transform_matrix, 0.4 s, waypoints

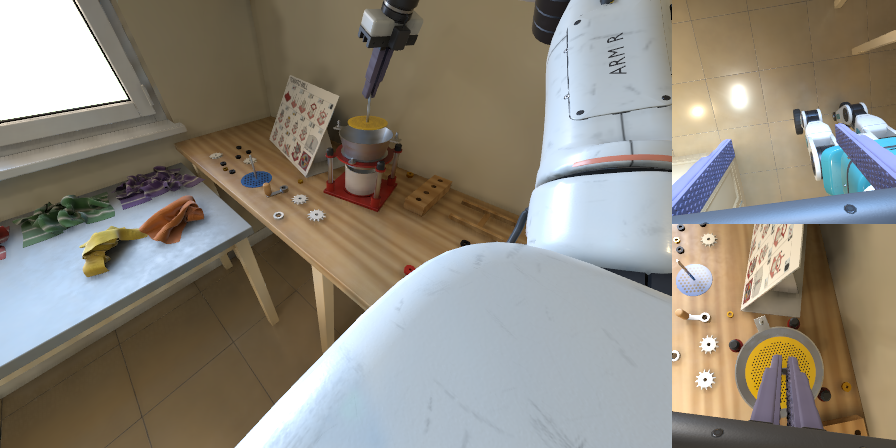R 542 -613 313, 38 -11 -92, -29 -96 0, 7. L 257 270 308, 0 0 -100, 0 -100 0, 128. Base. Head -46 43. Camera 128 -60 465, 51 -52 -68, -72 -70 0
right matrix: 0.880 -0.287 0.379 0.542 -0.263 -0.958 -0.114 -0.613 0.396 0.001 -0.918 0.313; gripper: 0.007
left matrix: 1.000 0.000 0.001 0.257 0.000 -1.000 0.000 0.270 0.001 0.000 -1.000 0.308; gripper: 0.128
base: 0.000 0.000 0.000
head: -0.798 0.750

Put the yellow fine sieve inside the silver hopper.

right matrix: 0.874 -0.287 0.392 0.544 -0.262 -0.958 -0.116 -0.612 0.409 -0.001 -0.913 0.249; gripper: 0.000
left matrix: 1.000 0.000 0.000 0.257 0.000 -1.000 0.000 0.270 0.000 0.000 -1.000 0.308
head: -0.797 0.750
